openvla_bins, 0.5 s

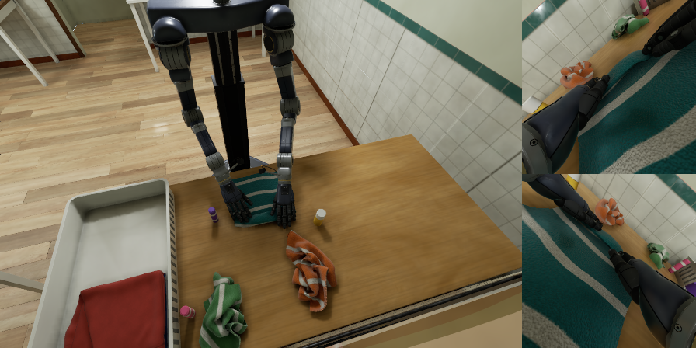R -98 147 1077, 16 69 70, 47 57 -67, 30, tips 56 104 74, 27 144 97, 4 154 102, -18 145 97, -40 123 85. L 86 172 1071, -3 78 63, -1 -63 78, 29, tips 56 -104 75, 27 -143 97, 4 -153 103, -17 -145 97, -40 -123 85. Base. Camera 1733, -1 -59 -80

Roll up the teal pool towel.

128 126 121 123 129 127 74 128 128 128 127 128 129 128 128 128 129 128 128 128 128 128 128 128 128 128 128 128 80 128 128 128 128 128 128 128 128 128 128 128 128 128 128 128 128 128 128
